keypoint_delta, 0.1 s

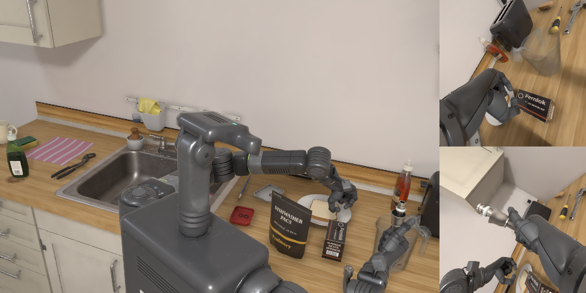R 432 613 817, -5 -26 96, 100 -7 3, 0, tips 64 96 78, 23 43 57, 5 42 52, -12 41 47, -28 39 50. L 399 721 1011, 3 100 1, -90 3 -44, 7, tips 17 -31 107, 18 -63 108, 7 -43 74, -10 -40 66, -22 -39 60. Base. Camera 865, 1 45 90, 100 -2 0

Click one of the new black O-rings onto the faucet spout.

R500499500500501500500501500t501499501i500502499m500503500r500502499l500501499 L501511499496501499504501503t500500500i500500500m500500500r500500500l500500500 B500500500
